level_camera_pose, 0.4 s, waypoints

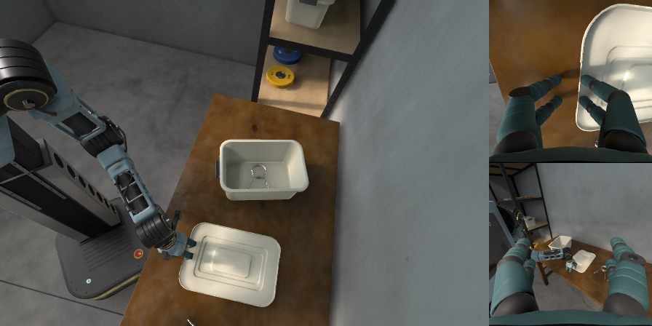R -517 347 -59, 89 9 45, 44 7 -89, 112, tips 19 -66 131, 19 66 131, -19 66 131, -19 -66 131. L -135 863 156, 18 98 -3, 97 -18 -17, 26, tips 19 22 131, 19 -21 131, -19 -21 131, -19 22 131. Camera 884, 7 87 49, 100 -8 0
R371587235589509545544507411112t500500500i500500500m500500500r500500500 L466716289518598497597482483026t500500500i500500500m500500500r500500500

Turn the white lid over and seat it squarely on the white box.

R371587235589509544544507410112 L444716296518598497597482483026t499499500r500498500
